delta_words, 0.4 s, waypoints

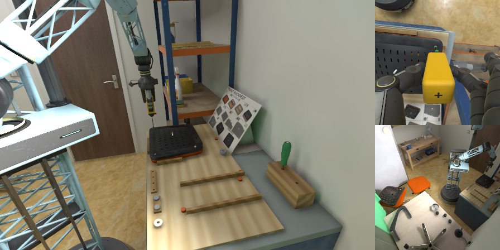R -252 367 1106, 0 100 3, -24 -3 97, 34, tips 0 -31 175, 30 96 176, 0 27 177, -30 95 176. Base. Camera 588, -2 43 90, 100 5 0

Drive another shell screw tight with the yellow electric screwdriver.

R down 4 cw 1 close 15t500532487i500500500m500452474r500500500 B500500500
